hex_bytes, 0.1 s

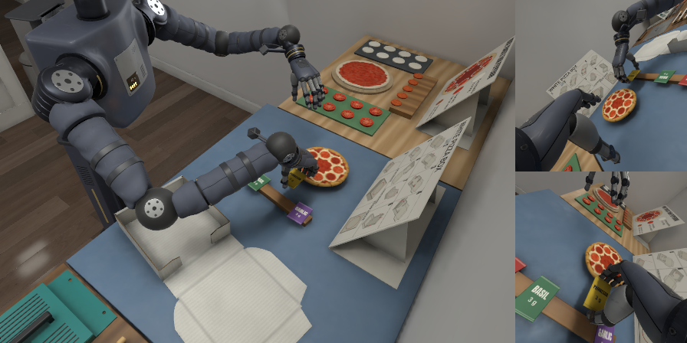R 127 746 701, 0 100 0, 65 0 76, 64, tips 15 8 124, 21 86 125, 4 86 125, -13 86 122, -27 83 109. L 168 668 966, 13 93 -33, -35 36 87, 96, tips 15 12 123, 21 -105 124, 4 -107 125, -13 -107 122, -28 -104 102. Base. Camera 821, 2 72 69, 100 -3 0

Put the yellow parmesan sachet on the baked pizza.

7A49528048008008007E3800800800800800800800800800800800800800800800800800800800800800000800800800800800800800800800800800800800800800800800800
